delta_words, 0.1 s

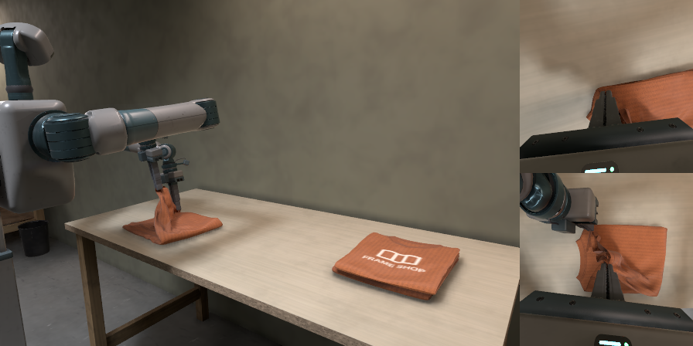R -427 337 1494, 12 99 12, 66 1 -76, 3. L -387 469 1630, 15 98 -12, 70 -19 -69, 2. Base. Camera 503, -1 19 98, 100 3 0

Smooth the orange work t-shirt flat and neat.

R left 12 down 19 away 5 tipnear 1 ccw 1 tipright 1 close 3 L right 0 tipaway 0 close 2 B500500500
